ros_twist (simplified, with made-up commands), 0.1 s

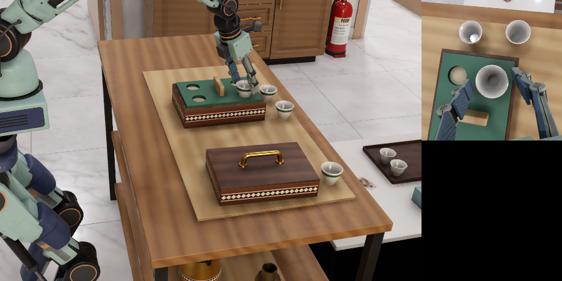R 693 -17 124, 35 8 -93, 26 -96 1, 74. Base. Camera -19 -1404 897, 34 77 -54, 93 -38 4

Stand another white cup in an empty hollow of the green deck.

twist: {linear: {x: 0.000, y: 0.000, z: 0.050}, angular: {x: 0.00, y: 0.00, z: 0.00}}
gripper: {position: 0.074}
cmd_vel: {linear: {x: 0.000, y: 0.000}, angular: {z: 0.00}}
